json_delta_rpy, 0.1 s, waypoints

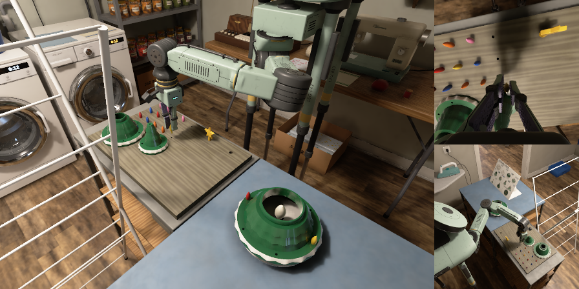R 618 -136 85, 0 0 -100, 23 97 0, 11. Base. Camera 1077 446 591, -59 -49 -63, -64 77 1

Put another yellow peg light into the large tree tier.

{"arm": {"position": {"x": 5.9, "y": 17.6, "z": 17.5}, "rotation": {"roll": 0.1, "pitch": 0.0, "yaw": 5.0}, "grip": 0.06}, "base": {"forward": 0.0, "left": -0.1, "turn_left": 0.0}}
